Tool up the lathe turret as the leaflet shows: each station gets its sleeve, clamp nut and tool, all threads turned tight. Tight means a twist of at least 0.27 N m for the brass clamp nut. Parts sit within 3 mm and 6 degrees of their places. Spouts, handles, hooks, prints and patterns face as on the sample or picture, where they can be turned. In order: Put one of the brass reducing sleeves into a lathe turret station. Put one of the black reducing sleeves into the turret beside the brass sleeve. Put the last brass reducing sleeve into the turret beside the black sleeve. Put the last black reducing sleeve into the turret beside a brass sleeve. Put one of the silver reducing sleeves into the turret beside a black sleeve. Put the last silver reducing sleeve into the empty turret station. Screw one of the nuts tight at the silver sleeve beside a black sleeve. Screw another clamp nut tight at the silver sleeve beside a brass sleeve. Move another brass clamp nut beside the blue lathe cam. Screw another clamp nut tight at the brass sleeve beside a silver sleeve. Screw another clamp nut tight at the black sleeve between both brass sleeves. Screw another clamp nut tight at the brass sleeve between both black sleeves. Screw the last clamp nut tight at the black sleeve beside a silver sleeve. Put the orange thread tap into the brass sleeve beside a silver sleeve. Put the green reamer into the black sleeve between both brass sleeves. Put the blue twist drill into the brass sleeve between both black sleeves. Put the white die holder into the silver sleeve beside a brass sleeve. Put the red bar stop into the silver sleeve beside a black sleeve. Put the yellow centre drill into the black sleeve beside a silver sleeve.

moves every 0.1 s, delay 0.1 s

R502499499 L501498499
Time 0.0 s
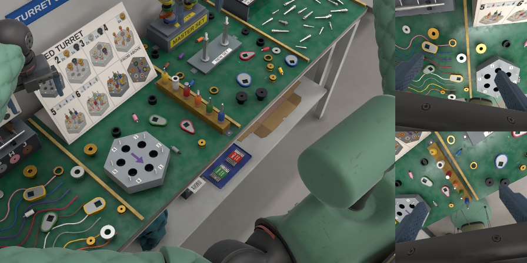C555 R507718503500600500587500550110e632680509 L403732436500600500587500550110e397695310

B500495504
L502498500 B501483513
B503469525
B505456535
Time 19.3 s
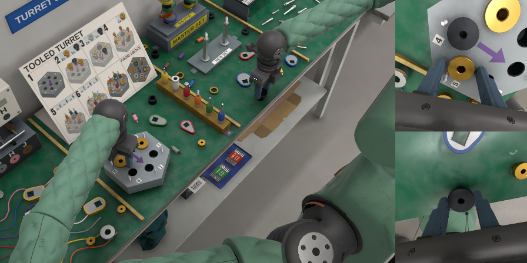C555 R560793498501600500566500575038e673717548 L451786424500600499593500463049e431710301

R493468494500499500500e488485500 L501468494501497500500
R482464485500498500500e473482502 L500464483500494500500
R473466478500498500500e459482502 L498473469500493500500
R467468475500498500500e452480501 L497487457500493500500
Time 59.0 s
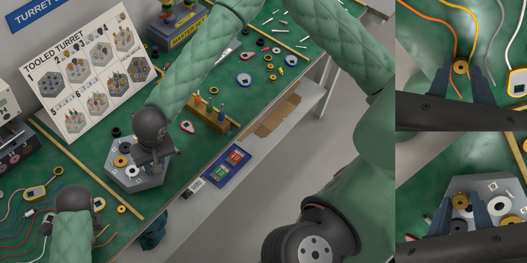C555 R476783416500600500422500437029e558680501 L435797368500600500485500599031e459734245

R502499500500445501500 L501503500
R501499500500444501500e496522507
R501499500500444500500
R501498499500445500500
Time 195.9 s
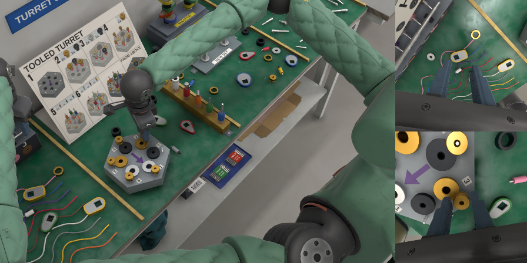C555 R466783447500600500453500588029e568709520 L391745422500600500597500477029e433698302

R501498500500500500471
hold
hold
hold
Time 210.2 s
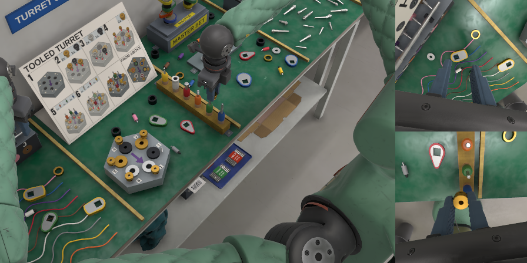C555 R515764467501600500547500588021e620680537 L391745422500600500597500477029e433698302

R463510465500473501500e444515485
R464510465500473501500e445516483
R463509465500473501500e446517481
R463509465500474500500e448518479
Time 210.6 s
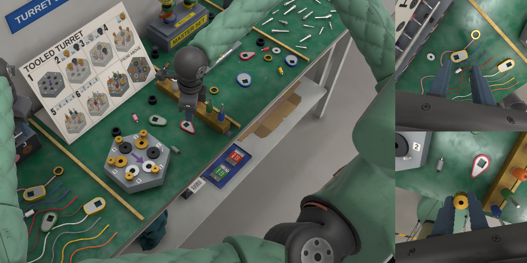C555 R498768451500600500508500600021e596685531 L391745422500600500597500477029e433698302

R463509465500474500500e450518477
R465508467500473501500e454520477
R475512476500473501500e465523484
R486518486500475501500e476524491
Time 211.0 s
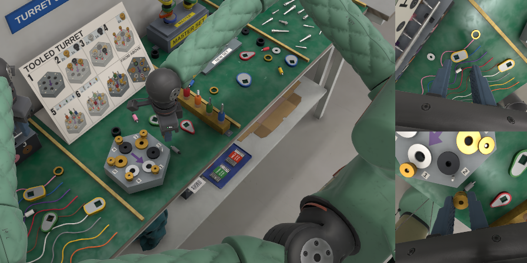C555 R483773437500600500468500595021e576690521 L391745422500600500597500477029e433698302

R494513494499485501500e487516496
Re494509498
hold
R502498500501500500500
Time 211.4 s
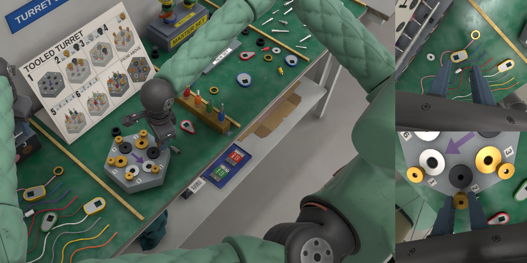C555 R480778434500600499451501587021e570696519 L391745422500600500597500477029e433698302

hold
R502501501500498500500
R502504501500497500500
R502505501500497500500
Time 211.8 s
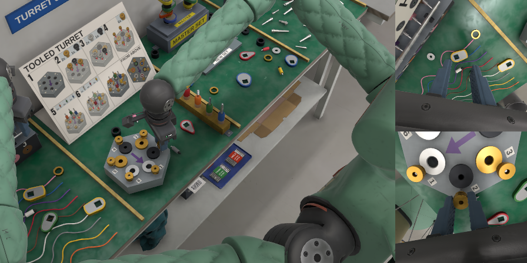C555 R480778434500600500450500586021e570696519 L391745421500600500597500477029e433698302

R501504500500497500500
R501504500500496500500
R501504500500496501500
R501504500500496501500
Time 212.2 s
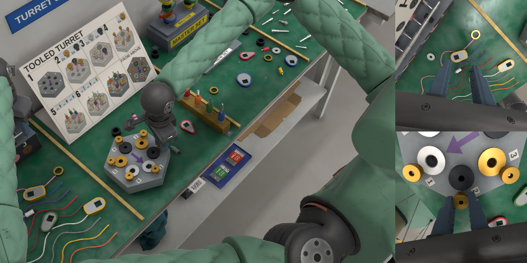C555 R480781435500600500445500584021e570698519 L391745422500600500597500477029e433698302

R502503500500497500500
R501501500500498500500
hold
hold
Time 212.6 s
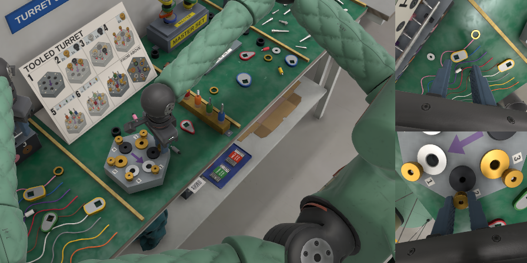C555 R480782434500600500442500581021e570699519 L391745422500600500597500477029e433698302

R501500500500523500500
R501500500500546500500e496493495
R501500500500556500500
R501499500500557500500
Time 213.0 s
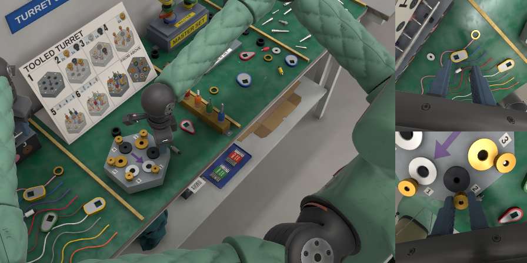C555 R480782434500600500481500598021e570697519 L391745422500600500597500477029e433698302

R501499500500556500500e496490493
R501499500500557500500
R501499500500556500500e496488492
R501499501500556500500
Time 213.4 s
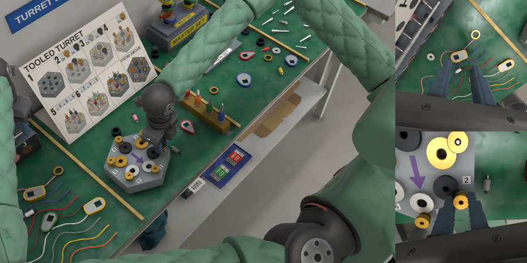C555 R480782434500600500560500580021e570691516 L391745422500600500597500477029e433698302

R502499501500557500500e495485489
R502499501500556500500
R502499501500557500500e495484488
R502499501500556500500
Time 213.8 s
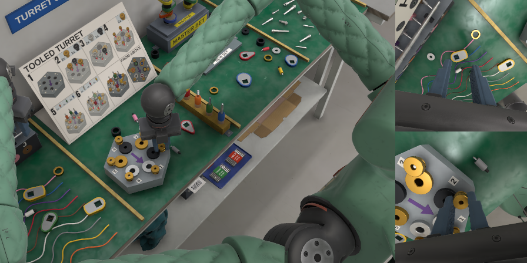C555 R480782434500600500600500499021e569680511 L391745421500600500597500477029e433698302

R502499500500556500500e494483485
R502499500500556500500
R502499500500557500500
R502499501500556499500e493481481
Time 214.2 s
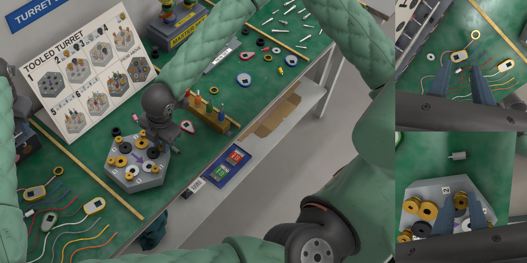C555 R480782434499600500567500426021e569671506 L391745422500600500597500477029e433698302

R502499501500557499500
R502499500501557500500
R502499500501557500500
R502499500500556499500e492479473
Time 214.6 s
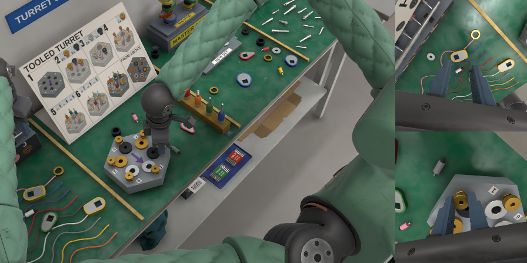C555 R480782434499600500489500401021e568660497 L391745422500600500597500477029e433698302

R502499500500555500500
R502499500500556500500
R502499500500557499500
R502499500500557499500
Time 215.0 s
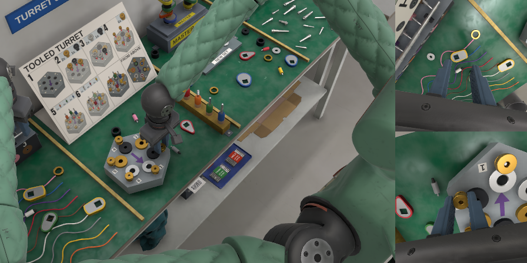C555 R480782435500600500426500432021e568651487 L391745422500600500597500477029e433698302

R502499500500556500500e490479459
R502499500501556500500
R502498500501555499500
R502498500501553499500
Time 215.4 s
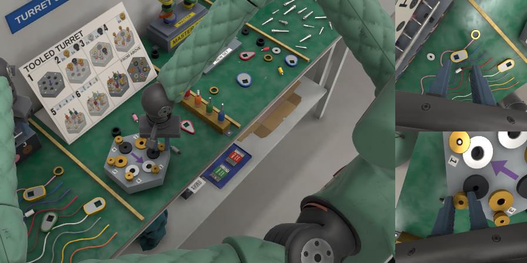C555 R480782435500600500402500520021e566637465 L391745422500600500597500477029e433698302

R502498500501533500500
R501498500501512500500
hold
hold
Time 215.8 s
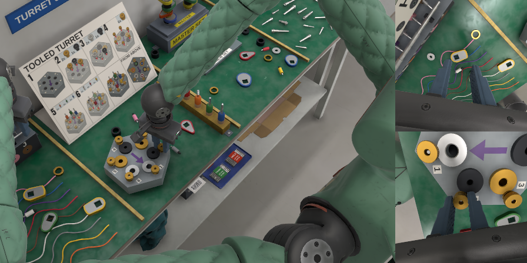C555 R480782435500600500412500548021e565634458 L391745422500600500597500477029e433698302

R501498500500499500510
R501498500500499500508
hold
hold
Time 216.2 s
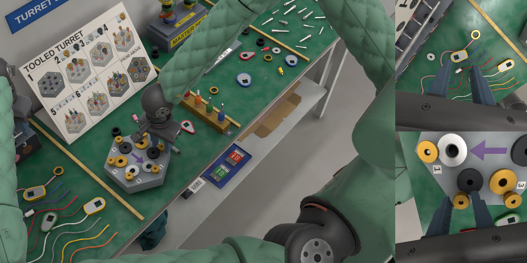C555 R480782435500600500412500548029e565634458 L391745422500600500597500477029e433698302

R502499500500496500500e494511511
R502499500500477500500e497523538
R502499501500456500500
R501499501500446500500
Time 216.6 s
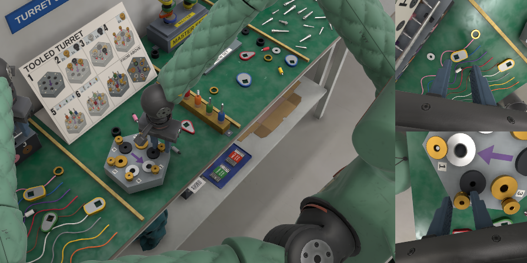C555 R480782434500600500403500525029e566637464 L391745421500600500597500477029e433698302

R501499499500446500500
R501499498500444500500
R501498499500444500500
R501498500500444500500
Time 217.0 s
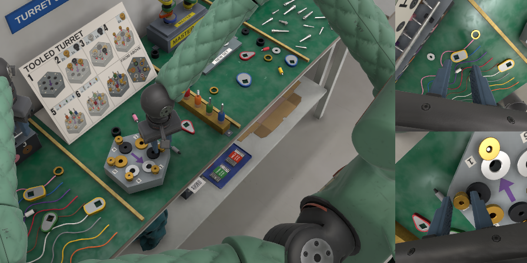C555 R480782434500600500422500438029e567651487 L391745421500600500597500477029e433698302

R501499501500444500500
R501499500500445500500
R502499499500444500500e497533526
R502499499499444500500
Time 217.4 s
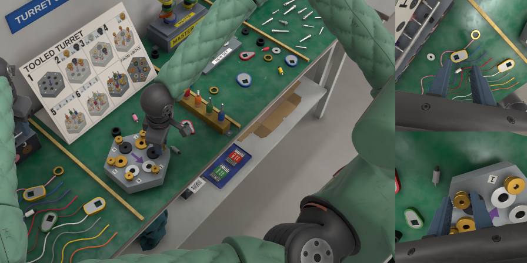C555 R480782435500600501493501400029e568663499 L391745422500600500597500477029e433698302

R501498500499445500500e497531520
R501499500500444500500
R501499500500444501500
R501499499500444500500e497529515
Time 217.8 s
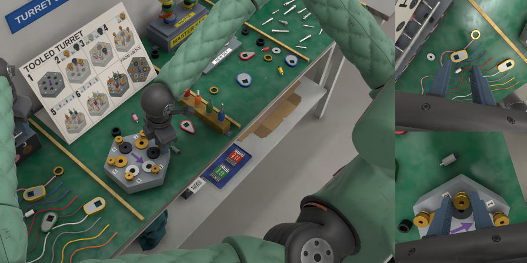C555 R480782434500600500562500421029e569671506 L391745422500600500597500477029e433698302

R501498500500445500500
R501498500500445500500e497526511
R502499500500445500500
R502499500500444500500e496524508
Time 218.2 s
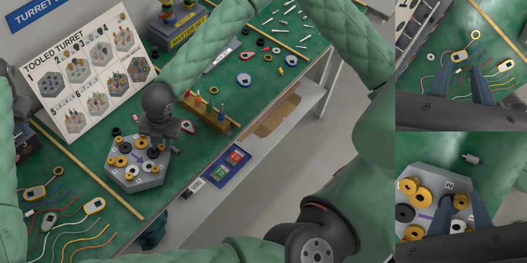C555 R480782435500600500600500491029e569681512 L391745422500600500597500477029e433698302

R501499500500444500500
R501498500500445500500
R501499499500444500500e496523506
R501499500500444500500
